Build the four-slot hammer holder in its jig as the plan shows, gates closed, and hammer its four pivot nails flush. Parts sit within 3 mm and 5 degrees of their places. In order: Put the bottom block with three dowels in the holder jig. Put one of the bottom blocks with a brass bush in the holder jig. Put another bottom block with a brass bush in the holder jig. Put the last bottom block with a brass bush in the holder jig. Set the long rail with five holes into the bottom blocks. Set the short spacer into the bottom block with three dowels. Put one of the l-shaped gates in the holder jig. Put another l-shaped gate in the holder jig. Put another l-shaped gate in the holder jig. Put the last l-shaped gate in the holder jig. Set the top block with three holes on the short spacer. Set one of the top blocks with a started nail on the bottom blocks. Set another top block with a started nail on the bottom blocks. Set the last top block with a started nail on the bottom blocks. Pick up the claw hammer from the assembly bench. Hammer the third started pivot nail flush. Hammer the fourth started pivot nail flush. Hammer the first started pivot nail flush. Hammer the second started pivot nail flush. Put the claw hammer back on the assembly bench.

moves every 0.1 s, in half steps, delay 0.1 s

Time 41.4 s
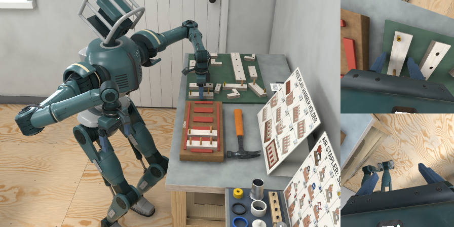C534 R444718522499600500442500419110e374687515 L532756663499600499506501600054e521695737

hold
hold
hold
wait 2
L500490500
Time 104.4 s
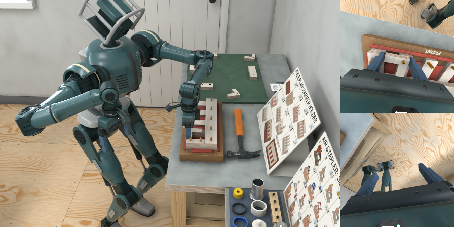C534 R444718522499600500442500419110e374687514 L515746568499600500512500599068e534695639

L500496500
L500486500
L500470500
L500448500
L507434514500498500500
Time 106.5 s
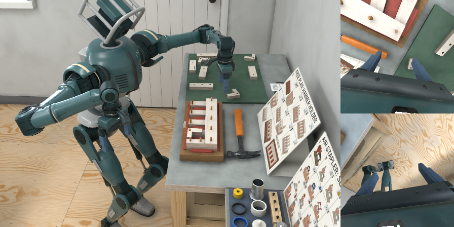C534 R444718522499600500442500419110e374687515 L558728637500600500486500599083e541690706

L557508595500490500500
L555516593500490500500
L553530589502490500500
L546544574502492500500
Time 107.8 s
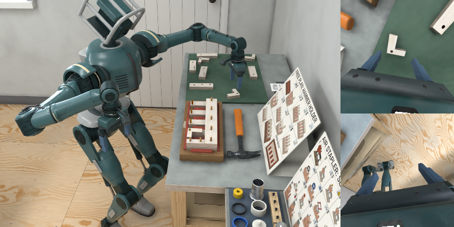C534 R444718522499600500442500419110e374687514 L577743667500600500475500597083e531695725

L506534498500498502500
L506546498
L502550500
L500544500
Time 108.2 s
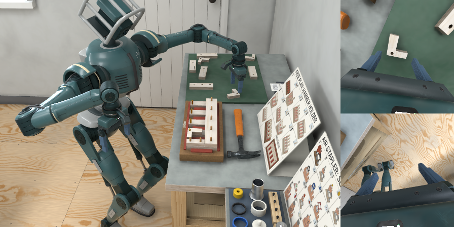C534 R444718522499600500442500419110e374687514 L578749667499600500474500597083e531696725

L500534500
L500524498
hold
hold
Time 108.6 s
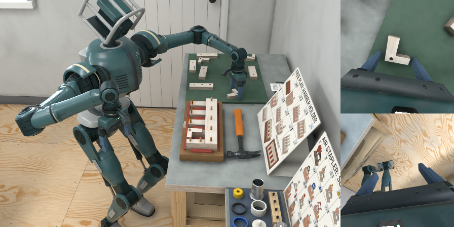C534 R444718522499600500442500419110e374687514 L578757667499600500474500597083e531698725

L500500500
L500500500498500500470
hold
hold
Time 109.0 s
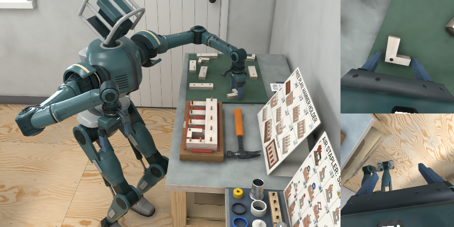C534 R444718522499600500442500419110e374687514 L578757667500600499474500597077e531698725

hold
hold
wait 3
L500490500
L500476500
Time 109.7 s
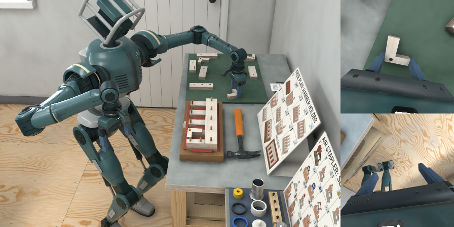C534 R444718522499600500442500419110e374687514 L578757667499600499474500597062e531698725

L500452500e502484500
L500430500e502478500
L498408496500496500500
L489400487502486500500
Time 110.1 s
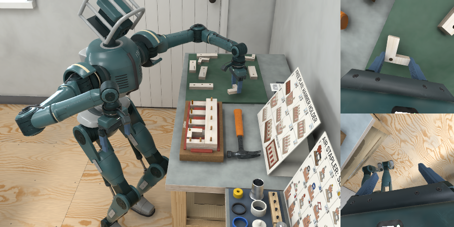C534 R444718522499600500442500419110e374687514 L578748667500600499474501597062e531695725

L474410467502468500500
L461432448500450500500
L454460438500438500500
L452480435500436500500
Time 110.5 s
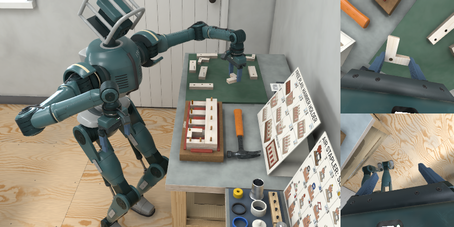C534 R444718522499600500442500419110e374687514 L573730660500600500454500589062e534692721

L450492435498436500500
L450496433498434500500e516490469
L450500433498434500500
L452500435500434500500
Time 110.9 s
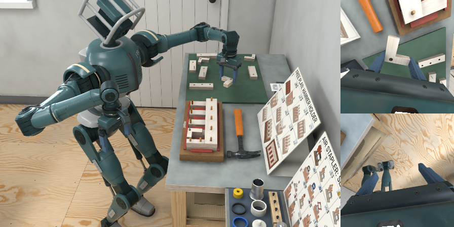C534 R444718522499600500442500419110e374687514 L562727646500600500418500558062e538690714

L452502435498434500500
L450500433498434500500
L450500433498434500500
L450500435498436500500e515488443
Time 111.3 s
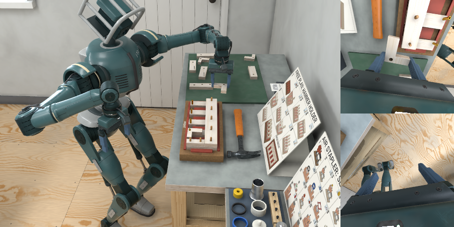C534 R444718522499600500442500419110e374687515 L551727631500600500400500508062e542689701

L452500435498436500500e513488443
L452500435498434500500e511488439
L450500435498434500500
L450500435498434500500
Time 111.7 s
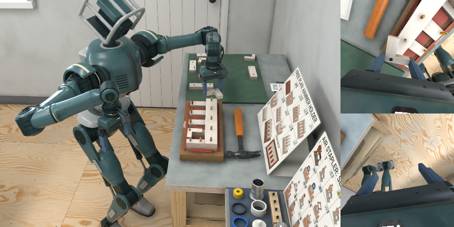C534 R444718522499600500442500419110e374687514 L541727619500600500406500467062e544687691

L450500435498434500500
L452500435498436500500
L452502435498436500500
L450504433498434500500e492486428
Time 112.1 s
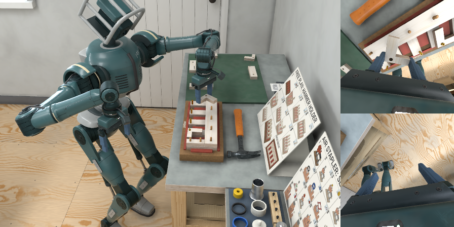C534 R444718522499600500442500419110e374687514 L531727605500600500431500427062e545685677

L450510435498436500500e488486429
L452520437498438500500
L463536450498448500500
L474548465498464500500
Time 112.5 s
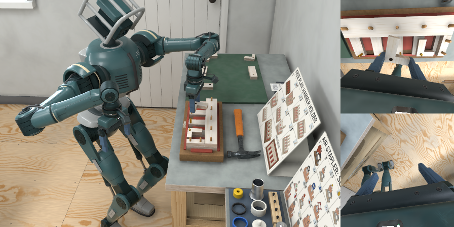C534 R444718522499600500442500419110e374687515 L519730590500600501476501403062e542684659

L485542481498480500500
L496530492
L500516500
hold
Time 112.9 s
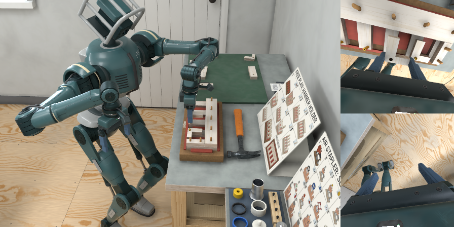C534 R444718522499600500442500419110e374687514 L517738586500600500489500401062e541687656

hold
hold
L500500500500500502500
L500502500502498502500
L500506498502496502500
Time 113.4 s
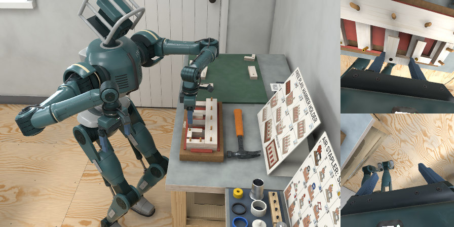C534 R444718522499600500442500419110e374687515 L517738586500600500489500401062e541687657

L498510498
L500512500
L500512500
L500512500
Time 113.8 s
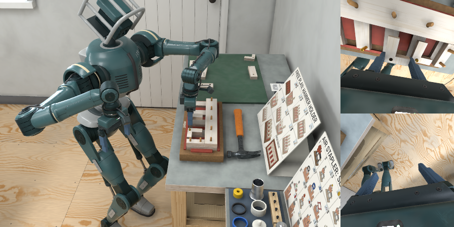C534 R444718522499600500442500419110e374687515 L517740586499600501491501400062e541688656

L500512500
L500510500
L500512500
L500512500
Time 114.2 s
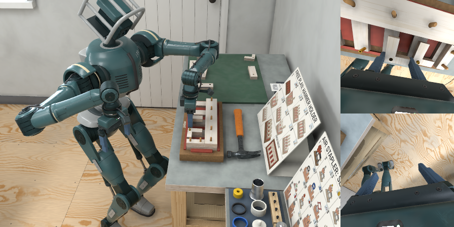C534 R444718522499600500442500419110e374687515 L517742586499600501491501400062e541690656

L500512500
L500510500
L500510500
L500512500
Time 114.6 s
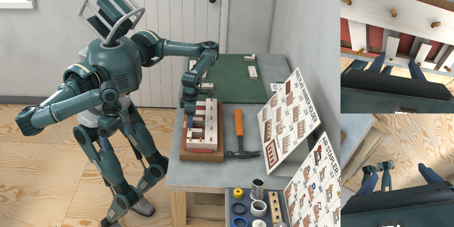C534 R444718522499600500442500419110e374687515 L517745586499600501491501400062e542691656

L500512500
L500512500
L500518500
L500500500500500500500
hold
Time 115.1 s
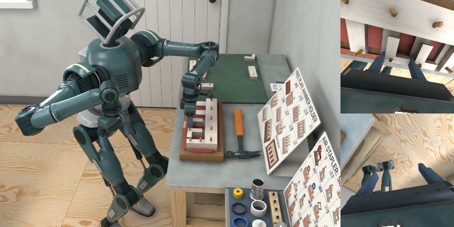C534 R444718522499600500442500419110e374687515 L517746586499600500491500400062e542692656

hold
hold
hold
hold
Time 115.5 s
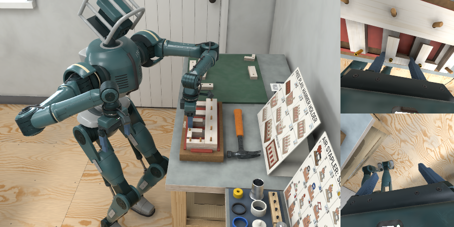C534 R444718522499600500442500419110e374687515 L517746586499600500491500400062e542692657

L500500500502500500510
L500500500502500500506
hold
L500500498
L500496498
